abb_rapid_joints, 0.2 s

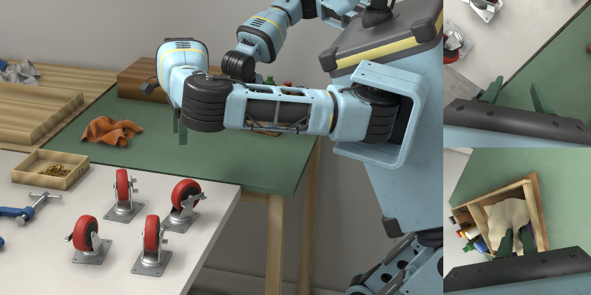R joints 129 25 -121 102 94 -92 83, 461 -219 894, -9 -49 -87, 15 86 -50, 18. L joints 123 34 -95 95 96 -89 -83, 528 156 983, 1 0 -100, 59 -81 1, 58. Torso joints 421. Base. Camera -161 1634 1748, 33 -84 -44, -93 -37 1
T_ROB_R: MoveAbsJ [128.7,25.2,-121.3,102.4,93.8,-92.4,82.9], vmax, fine, tool0;
T_ROB_R: g_MoveTo 17.8;
T_ROB_L: MoveAbsJ [123.1,33.5,-94.6,95.0,96.0,-88.9,-83.0], vmax, fine, tool0;
T_ROB_L: g_MoveTo 57.8;
Set_torso [420.5];
Set_base [0.0,0.0,0.0];

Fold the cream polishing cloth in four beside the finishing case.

T_ROB_R: MoveAbsJ [129.1,25.9,-121.3,102.9,93.7,-92.6,82.6], vmax, fine, tool0;
T_ROB_R: g_MoveTo 20.2;
